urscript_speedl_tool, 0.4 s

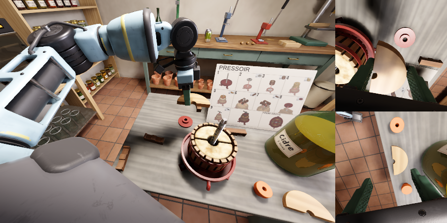R 406 257 24, 0 100 0, 16 0 99, 70. L 79 270 352, 19 98 -2, 14 -1 99, 59. Base. Head 30 45. Camera 482, 0 71 71, 100 0 0

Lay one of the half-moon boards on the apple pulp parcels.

speedl(in_tool([0.000, 0.000, 0.000, 0.00, 0.00, 0.00]), a=5) # right
rq_move(94) # right
speedl(in_tool([-0.127, -0.183, 0.042, -0.01, 0.01, 0.04]), a=5) # left
rq_move(141) # left
set_base([0.000, 0.000, 0.000])
set_head([0.00, 0.00])
